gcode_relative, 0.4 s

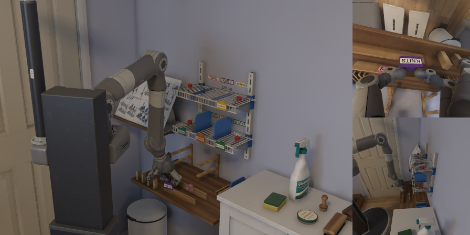R 558 -143 60, 36 -15 -92, 37 93 -1, 16, tips 0 -23 158, 30 117 163, 0 17 160, -30 118 163. Base. Camera -1366 -697 1131, 91 25 -34, 26 -97 0

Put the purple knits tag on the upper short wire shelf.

G91 G1 X1.1 Y-7.8 Z60.9 A0.3 B-0.2 C0.0 S1.5
M100 (thumb) 0.0 -0.7 1.0
M100 (index) 0.0 -9.8 6.4
M100 (middle) 0.0 2.6 1.2
M100 (ring) 0.0 -9.1 6.1
